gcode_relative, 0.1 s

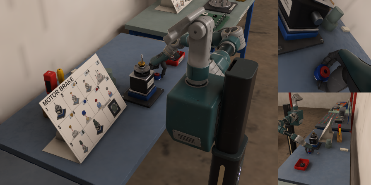R 443 -495 777, 1 1 -100, 84 55 1, 38, tips 15 21 124, 24 75 125, 6 73 124, -10 40 62, -21 40 56. Base. Camera -276 972 1803, 41 -71 -57, -87 -48 -2

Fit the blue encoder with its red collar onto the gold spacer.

G91 G1 X0.0 Y0.0 Z0.0 A0.0 B0.0 C0.0 S23.3
M100 (ring) 0.1 0.0 -2.3
M100 (little) -0.2 0.2 -1.3
